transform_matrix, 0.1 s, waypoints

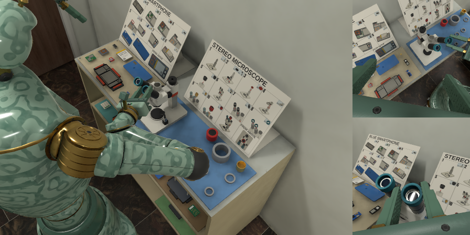R 439 -76 256, 95 30 -9, 31 -87 37, 32. L 453 175 496, 40 -46 -79, -85 -50 -14, 110. Base. Camera -123 -657 1139, 48 37 -80, 61 -79 0
right matrix: -0.029 0.312 0.950 0.439 0.384 -0.874 0.299 -0.076 0.923 0.373 -0.095 0.256; gripper: 0.032
left matrix: 0.337 -0.853 0.399 0.453 -0.733 -0.504 -0.457 0.175 0.591 -0.139 -0.795 0.496; gripper: 0.110
base: 0.000 0.000 0.000

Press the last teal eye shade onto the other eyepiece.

right matrix: -0.029 0.313 0.949 0.442 0.384 -0.874 0.299 -0.077 0.923 0.373 -0.095 0.249; gripper: 0.022
left matrix: 0.338 -0.852 0.399 0.453 -0.731 -0.505 -0.459 0.175 0.593 -0.137 -0.793 0.496
